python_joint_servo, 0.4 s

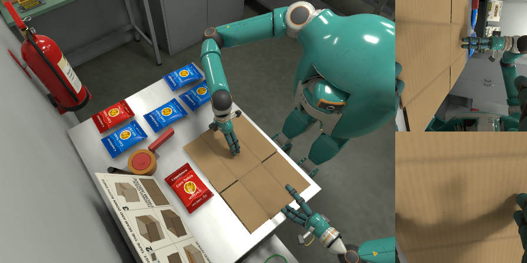R joints 71 55 -59 107 77 -83 -27, 449 -141 29, 0 13 -99, -2 99 13, 126, tips 0 -90 138, 12 74 147, -12 74 147. L joints 49 75 -59 91 -13 58 -112, 438 194 86, 2 -97 -24, 1 -24 97, 126, tips 0 75 145, 12 -78 145, -12 -78 145. Torso joints 454. Base. Camera 808 260 987, -26 -45 -86, -82 57 -4
right.servo_j([1.241, 0.952, -1.037, 1.868, 1.346, -1.454, -0.466])
right.gripper.move(0.126)
right.move_thumb(0.000, -0.090, 0.138)
right.move_index(0.012, 0.074, 0.147)
right.move_middle(-0.012, 0.074, 0.147)
left.servo_j([0.857, 1.304, -1.028, 1.585, -0.222, 1.006, -1.959])
left.gripper.move(0.126)
left.move_thumb(0.000, 0.075, 0.145)
left.move_index(0.012, -0.078, 0.145)
left.move_middle(-0.012, -0.078, 0.145)
torso.move(0.454)
base.move(0.000, 0.000, 0.000)

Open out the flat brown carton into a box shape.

right.servo_j([1.250, 0.975, -0.988, 1.900, 1.405, -1.440, -0.469])
right.gripper.move(0.116)
right.move_thumb(0.000, -0.059, 0.150)
left.servo_j([0.822, 1.257, -1.004, 1.553, -0.184, 1.039, -2.013])
left.move_index(0.012, -0.079, 0.144)
left.move_middle(-0.012, -0.079, 0.145)
